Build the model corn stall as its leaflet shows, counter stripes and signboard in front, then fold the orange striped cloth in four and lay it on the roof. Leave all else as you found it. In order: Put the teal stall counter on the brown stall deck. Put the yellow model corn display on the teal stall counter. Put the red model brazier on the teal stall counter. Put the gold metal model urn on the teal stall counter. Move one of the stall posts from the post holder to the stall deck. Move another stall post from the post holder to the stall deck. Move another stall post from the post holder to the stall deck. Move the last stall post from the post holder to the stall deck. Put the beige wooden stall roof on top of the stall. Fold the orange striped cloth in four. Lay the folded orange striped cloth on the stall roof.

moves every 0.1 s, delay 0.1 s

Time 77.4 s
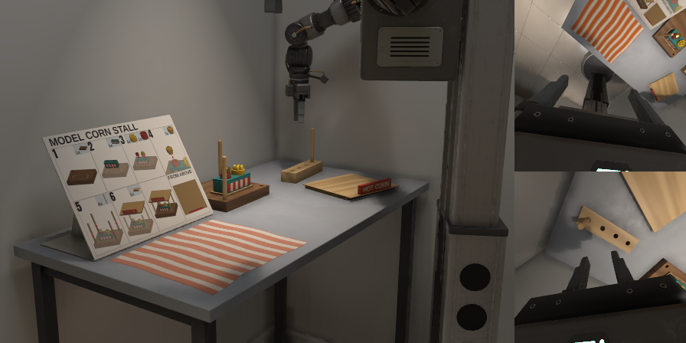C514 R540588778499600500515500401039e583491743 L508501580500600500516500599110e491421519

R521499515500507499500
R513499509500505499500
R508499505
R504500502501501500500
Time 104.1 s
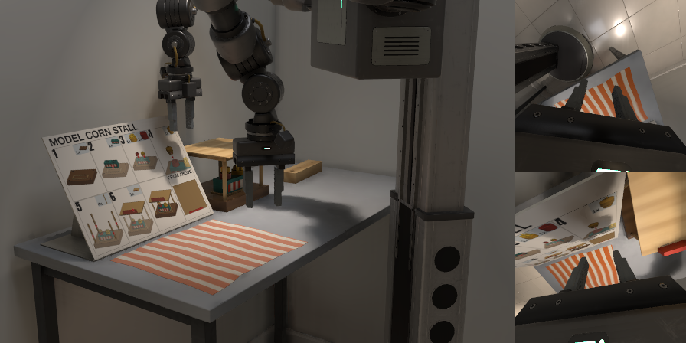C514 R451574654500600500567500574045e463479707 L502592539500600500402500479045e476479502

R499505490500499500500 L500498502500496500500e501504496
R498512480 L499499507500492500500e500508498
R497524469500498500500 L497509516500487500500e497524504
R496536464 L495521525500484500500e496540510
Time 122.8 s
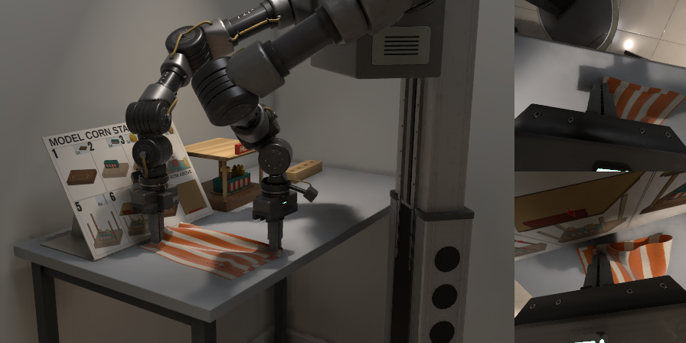C514 R440632600501600499562500579001e458523644 L510632584500600500439500421002e485536534

hold
hold
hold
hold
L501494500500500500504
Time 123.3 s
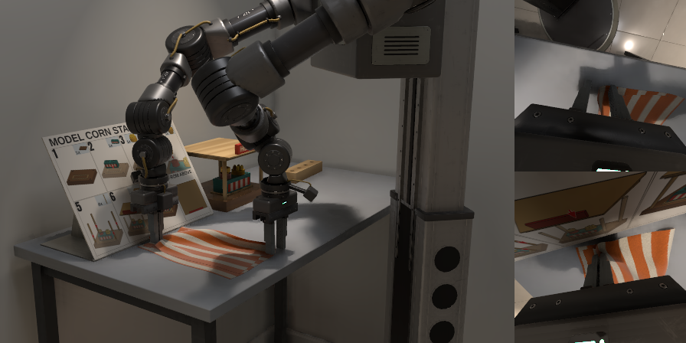C514 R440632600500600499562500579001e458523644 L510632584501600500439501421032e485536534

L501483501
L496477498
L486478490
L475486480499500500500
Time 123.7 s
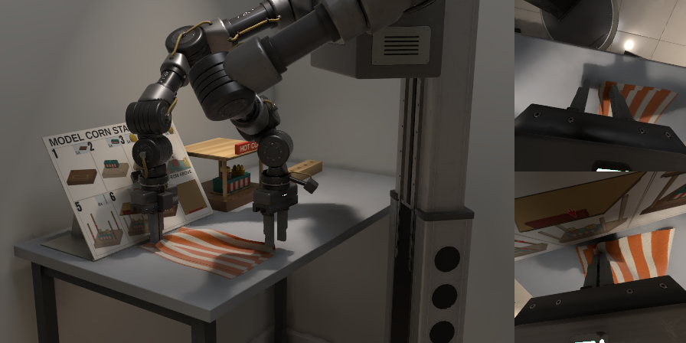C514 R440632600500600499562500579001e458523644 L510626584500600501439501421036e483533534

L467496473
L466503472
L469504474
L478503482
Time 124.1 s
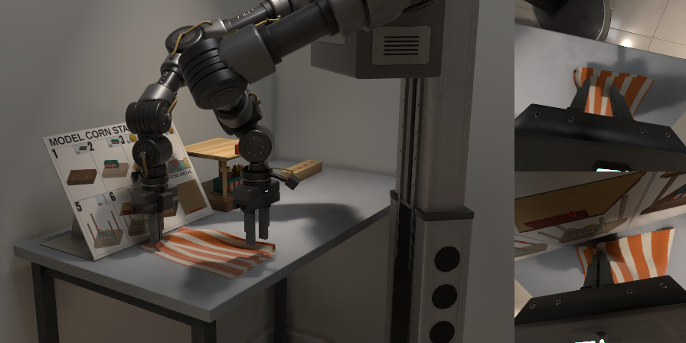C514 R440632600500600499562500579001e458523644 L497623575500600500439500421036e480526523

L484502488
L490501493
L494501495
L497501497
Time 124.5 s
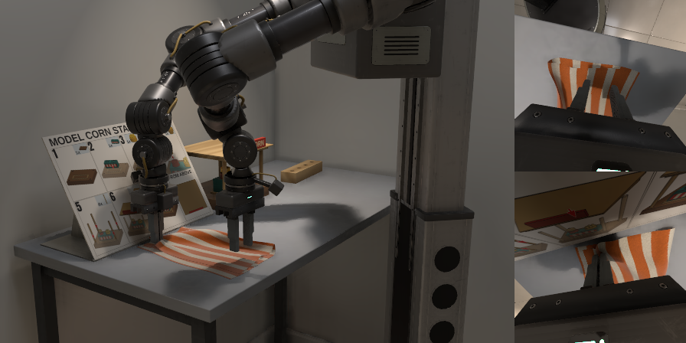C514 R440632600500600499562500579001e458523644 L490624569501600500439500421036e480524517

L499501498
hold
hold
hold
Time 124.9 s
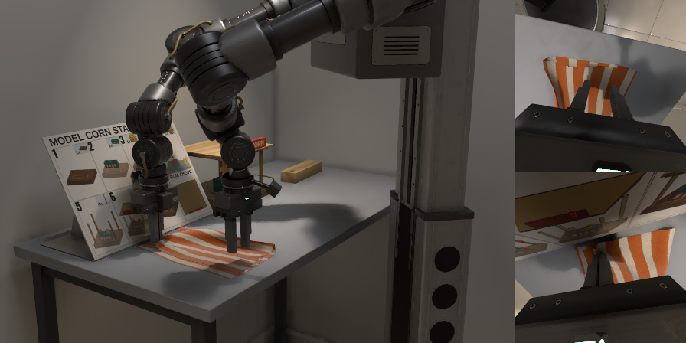C514 R440632600500600499562500579001e458523644 L489625568500600500439500421036e480524516

L497510501500500500496
L493518501
L494520501
L496515500
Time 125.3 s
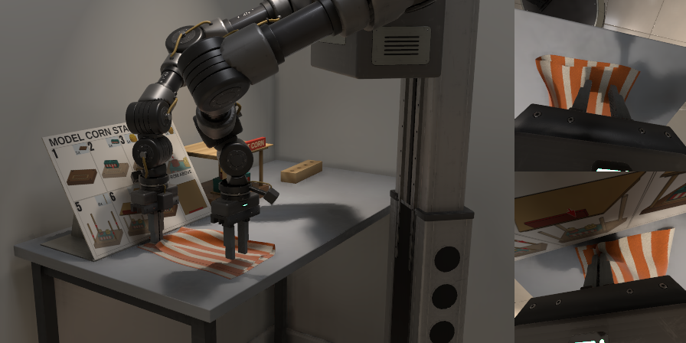C514 R440632600500600499562500579001e458523644 L488630568500600500439500421032e481527517

L499511500
L499507500
hold
hold
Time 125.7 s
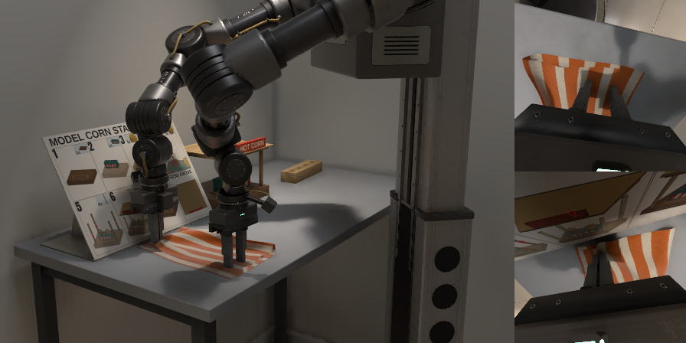C514 R440632600500600499562500579001e458523644 L487634568501600500439500421032e482530517

hold
hold
L500501501
L499501502
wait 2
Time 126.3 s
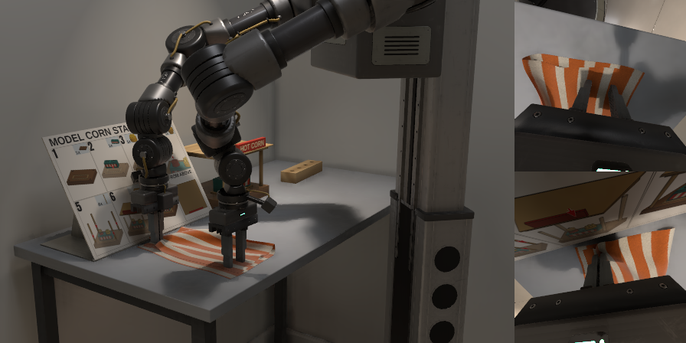C514 R440632600500600499562500579001e458523644 L487634568500600500439500421032e482530518

hold
L500501500500500500490
L500501500500500500490
L500501500501500500490
L500501500501500500490
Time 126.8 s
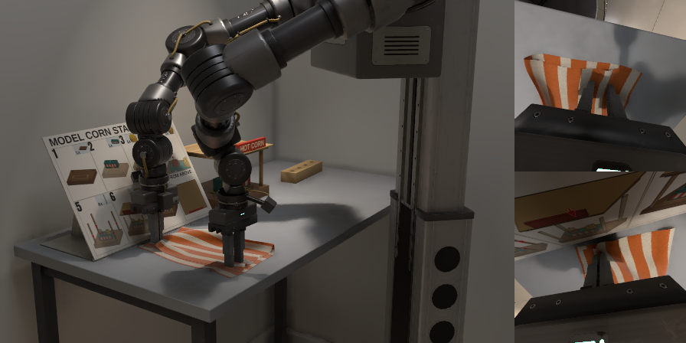C514 R440632600500600499562500579001e458523644 L487634569500600500439500421021e482530518

L500501500500500500490
L500501500500500500494
L500501500500500500494
hold
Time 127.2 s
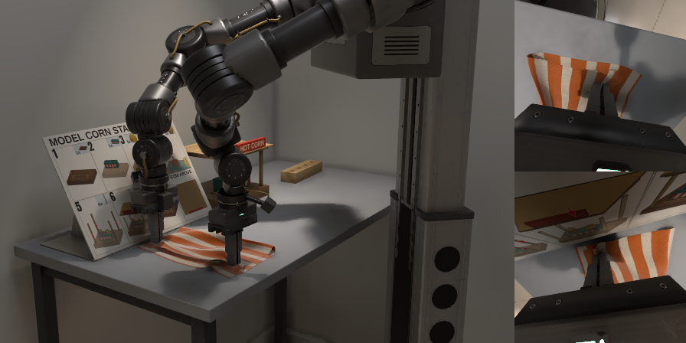C514 R440632600500600499562500579001e458523644 L487634569500600500439500421002e482530517

L500501500500500500495
hold
hold
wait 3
R502499500 L500496497
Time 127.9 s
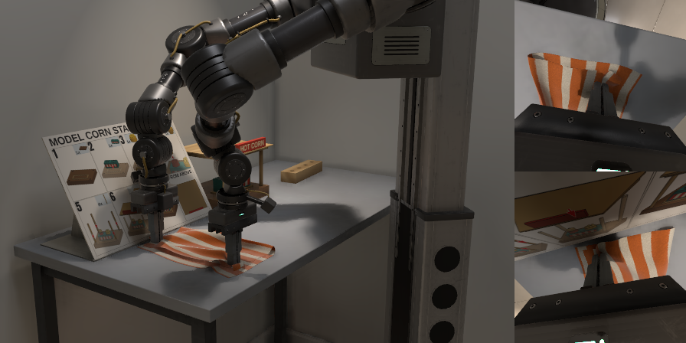C514 R440632600500600499562500579001e458523644 L487634569500600500439500421001e482530517

R503499501 L500493494
R502500501 L500495494
R501501501 L500500495
R501501500
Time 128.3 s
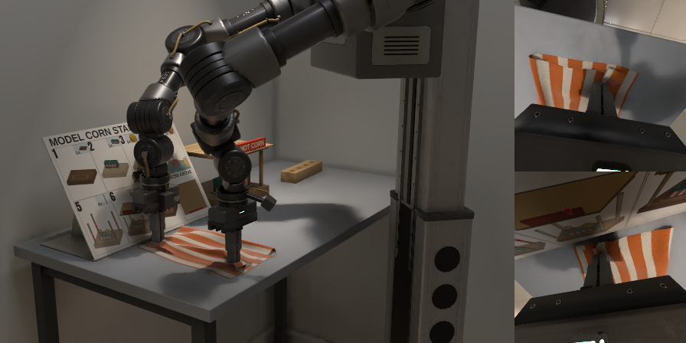C514 R441632601500600499562500579001e458523645 L487632566500600500439500421001e482528515

hold
hold
hold
hold
R500500500501500500532 L500500500500500500532
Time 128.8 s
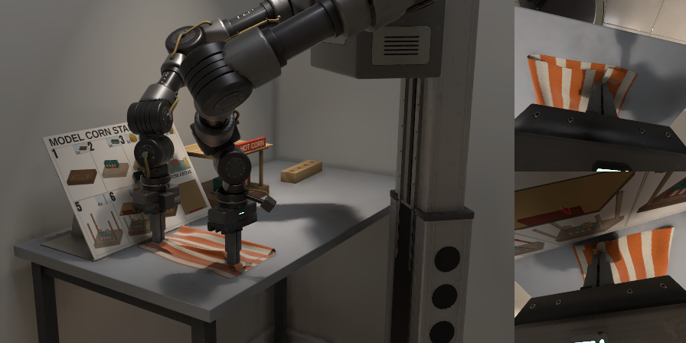C514 R441632601500600499562500579001e458523645 L487632566500600500439500421001e482528515

hold
hold
hold
hold
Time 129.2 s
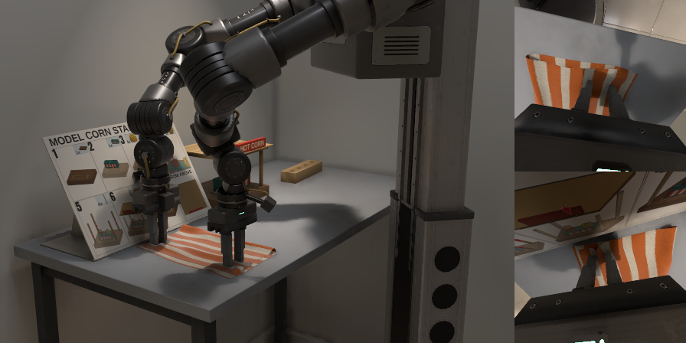C514 R441632601500600500562500579025e458523644 L486632566500600500439500421033e482528515

hold
hold
R500493499 L499492499
R499481498 L499481498
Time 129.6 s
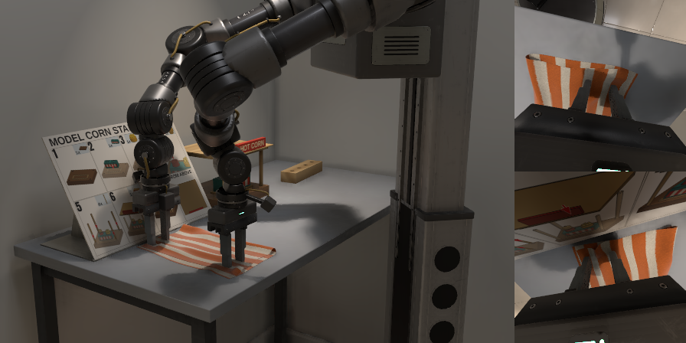C514 R441632601501600500562500579033e458523644 L487632566500600500439500421033e482528515

R499474499 L498475497
R501476500500502500500 L498477497500498500500e493482495
R505484504500506500500 L495483496500494500500
R510492508500511500500 L491492494500489500500
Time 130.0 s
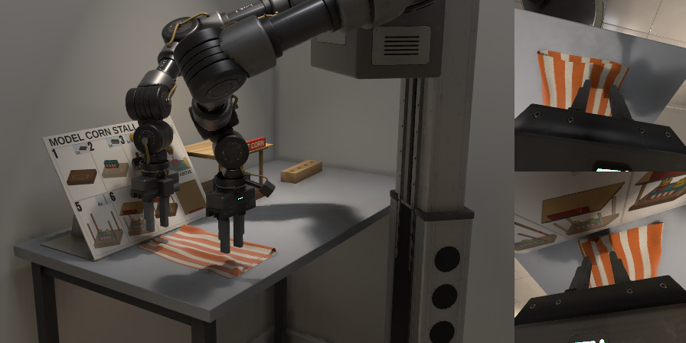C514 R441623600500600500563500578033e456518647 L486623565500600500440500420033e480523513

R514498512500516500500 L489498493500485500500
R518500513500519500514 L487500493500482500514
R520500513500520500500 L486500494500481500500
R521500512500519499500 L486500495500481500500
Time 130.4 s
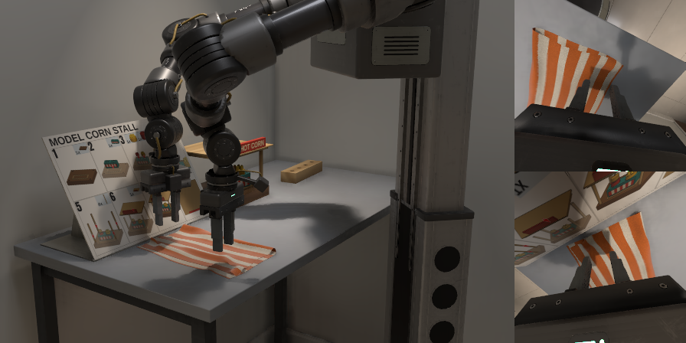C514 R447622605500600500579500561037e455518654 L481622562500600500459500409044e480521510

R521500510500520499500 L485500496500480500500
R520501508500520500500e502506511 L485500498500481500500
R521501507500520500500 L485500500500481500500
R520500505501519500500 L485499501500481500500
